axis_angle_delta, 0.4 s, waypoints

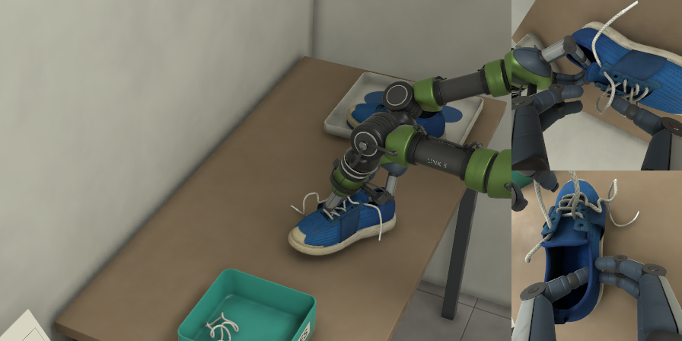R 488 16 56, 37 55 -75, 82 -57 -1, 1, tips 0 -11 128, 12 7 130, -12 8 132. L 492 78 126, 19 -63 -76, 41 75 -52, 35, tips 0 26 129, 12 -25 131, -12 -25 130. Base. Camera 23 1438 1213, 37 -72 -59, -89 -45 -1

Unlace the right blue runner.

right position: -0.5 -0.2 -0.8; rotation: 0.07 -0.89 0.45 0.9; gripper: 0.0; thumb: 0.0 1.5 -1.0; index: 0.0 -1.2 -0.6; middle: 0.0 -1.5 -0.9
left position: 0.7 0.7 1.9; rotation: 0.54 0.67 -0.51 27.5; gripper: 3.5; thumb: 0.0 0.0 0.0; index: 0.0 0.0 0.0; middle: 0.0 0.0 0.0
base: 0.0 0.0 0.0
